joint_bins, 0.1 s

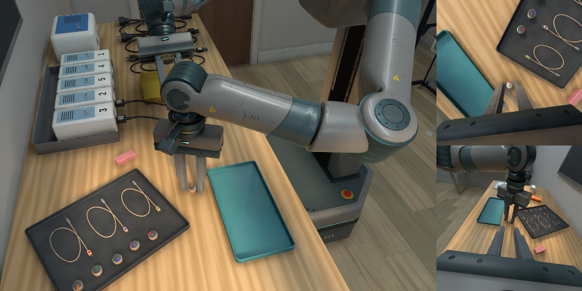R joints 63 1 -65 82 79 -55 157, 599 301 130, 0 84 -55, 100 0 0, 26. L joints 51 56 -45 94 70 -101 92, 601 456 14, 0 0 -100, 90 -43 0, 28. Torso joints 648. Camera 673 958 605, -19 -71 -68, -97 26 0

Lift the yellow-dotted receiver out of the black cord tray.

128 128 128 128 128 128 128 52 131 128 128 128 130 126 118 55 128
